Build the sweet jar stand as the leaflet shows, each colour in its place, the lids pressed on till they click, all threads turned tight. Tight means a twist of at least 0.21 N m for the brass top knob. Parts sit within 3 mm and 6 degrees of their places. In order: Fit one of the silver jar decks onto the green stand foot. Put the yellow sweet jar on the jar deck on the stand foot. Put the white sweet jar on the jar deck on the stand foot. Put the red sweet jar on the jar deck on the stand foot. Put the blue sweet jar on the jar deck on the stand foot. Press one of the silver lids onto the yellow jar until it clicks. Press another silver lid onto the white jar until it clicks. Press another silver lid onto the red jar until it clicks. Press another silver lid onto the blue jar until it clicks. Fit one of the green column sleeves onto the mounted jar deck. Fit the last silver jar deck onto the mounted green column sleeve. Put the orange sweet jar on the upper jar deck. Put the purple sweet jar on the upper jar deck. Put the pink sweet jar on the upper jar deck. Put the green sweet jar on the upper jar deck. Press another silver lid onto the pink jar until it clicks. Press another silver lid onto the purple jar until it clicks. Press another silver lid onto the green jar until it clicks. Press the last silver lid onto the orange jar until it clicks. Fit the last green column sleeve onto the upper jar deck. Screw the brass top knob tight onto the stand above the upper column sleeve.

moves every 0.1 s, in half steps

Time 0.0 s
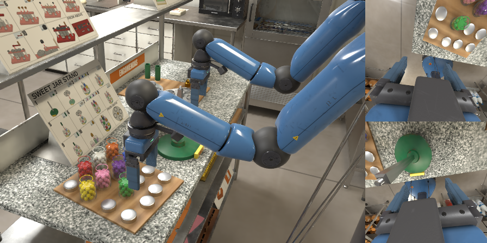C531 R522644536500600500534500594094e595610514 L481644419500600500533500594094e556610407

R500500500500500500468
R505504506501498502500
R512510516502496508500
R521520525504492513500
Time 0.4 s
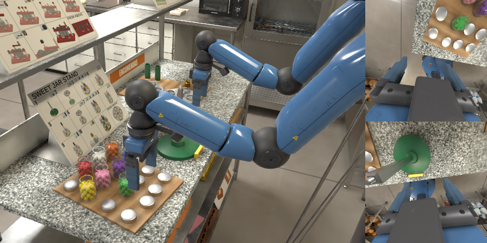C531 R524646539496600501532500595079e597612514 L480645419500600500533500594094e556610407

R528526535506490517500
R533528540505490520500
R529526537505490520500
R523522529505490515500
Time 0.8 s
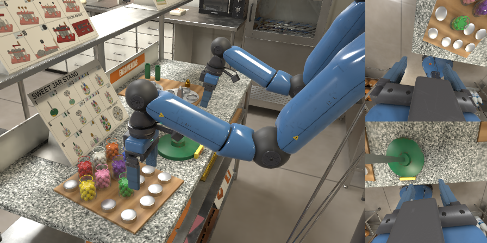C531 R530652547482598504524500597062e609617513 L481644419500600500533500594094e556610407

R517516521504492512500
R510510515502496508500
hold
hold
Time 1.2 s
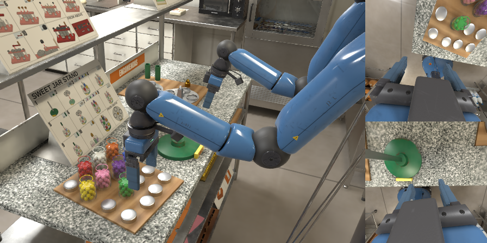C531 R532654550477597505521500598062e614618512 L481645419500600500533500594094e556610407

hold
R502500499
B501497501
B504490504
L501498502 B509481508
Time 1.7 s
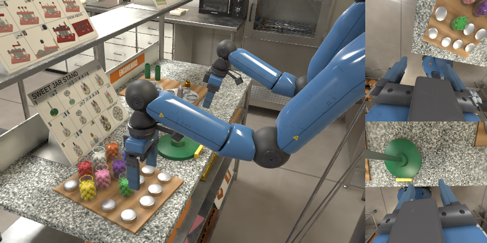C531 R532654550477597505521500598062e614619514 L481645419500600500532500595094e556610408

B514471512
B518462516
B521455519
B524450521
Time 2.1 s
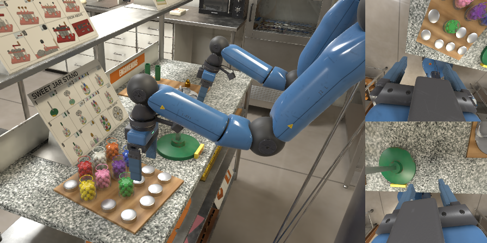C531 R525654563477597504516500599062e609619530 L480644430500600500528500596094e556610422

B526445523
B528443525
B529441526
B528442525
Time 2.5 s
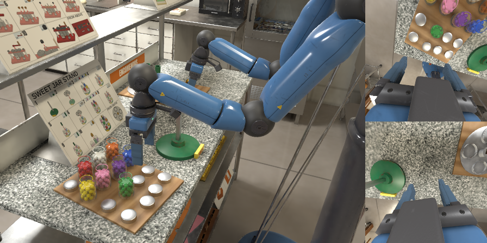C531 R513654582477597502508500600062e599619556 L478644446500600500521500598094e554610444

B527444524
B525447523
B523452521
B520459518
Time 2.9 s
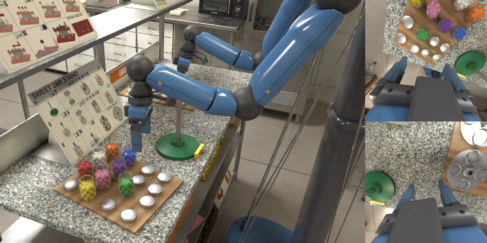C531 R500655600477597500501501600062e588619579 L475644462500600499514500599094e551610464

B516467514
B511475510
B507484507
hold
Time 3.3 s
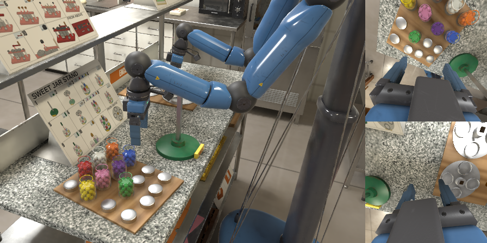C531 R493655608477597499498501600062e582619590 L473644469501600499510500599094e549610473

hold
hold
hold
hold
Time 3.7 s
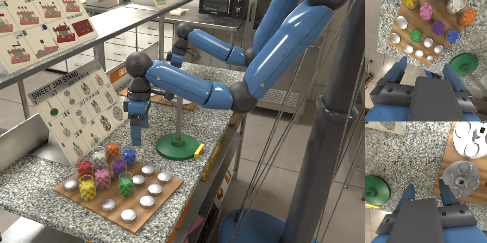C531 R493654606477597499498500600062e582619590 L474644467500600500510500599094e549610473

hold
R506508517499496506500
R515516529499492513500
R524524542498490519500
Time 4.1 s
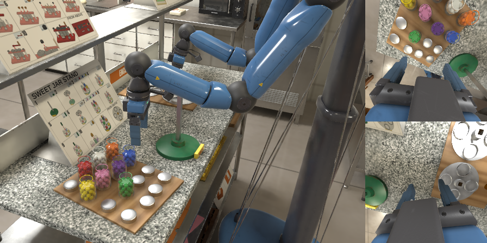C531 R495656610472596498495501600062e586620590 L473645469500600500510500599094e549610473

R530530553498486525500
R535534562498484529500
R536538568497484531500
R534540570495484532500
